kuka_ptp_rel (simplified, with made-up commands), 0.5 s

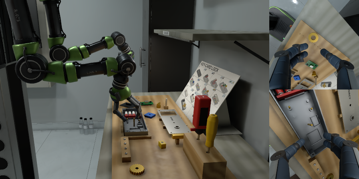R joints -11 -1 97 14 -110 28, 470 -132 83, 37 0 -93, 89 -28 35, 46, tips 0 -32 146, 12 31 147, -12 31 147. L joints 16 -4 113 -13 -71 -161, 472 357 167, -1 0 -100, 82 57 -1, 31, tips 0 25 146, 12 -23 147, -12 -23 147. Torso joints 802. Base. Camera 438 -1057 465, 5 96 -27, 100 -6 0

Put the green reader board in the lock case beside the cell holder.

R: PTP_REL {A1 11.69, A2 -0.93, A3 -0.23, A4 17.85, A5 9.75, A6 38.43}
R: GRIP(46.5)
L: PTP_REL {A1 0.02, A2 -0.05, A3 0.08, A4 0.01, A5 0.00, A6 -0.02}
L: GRIP(31.1)
